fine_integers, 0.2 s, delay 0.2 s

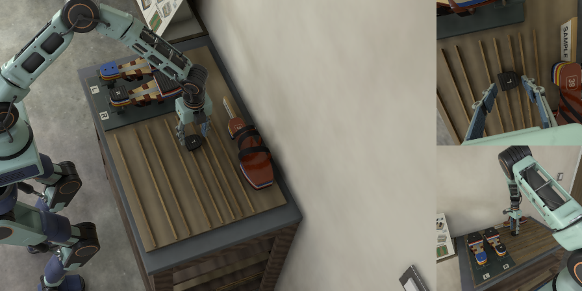R 566 -103 66, 0 1 -100, 100 8 0, 66. Base. Camera 191 -1049 1612, 24 48 -84, 93 -37 5
56633,-10273,6646,-21313,-23051,-85,6555,0,0,0

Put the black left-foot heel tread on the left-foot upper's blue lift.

56634,-10235,5781,-21383,-23015,-69,6555,2,-4,-1
